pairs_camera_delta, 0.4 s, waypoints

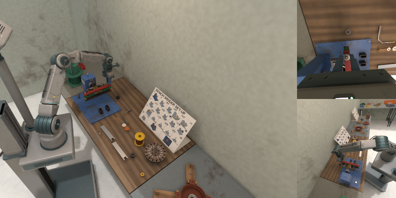R -329 -138 1585, -9 73 68, 62 57 -53, 22. Base. Camera 2033, 9 -73 -68

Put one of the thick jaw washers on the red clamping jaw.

position x=+0 y=+5 z=+5 grip=-22 | base forward=+0 left=+0 turn_left=+0.0
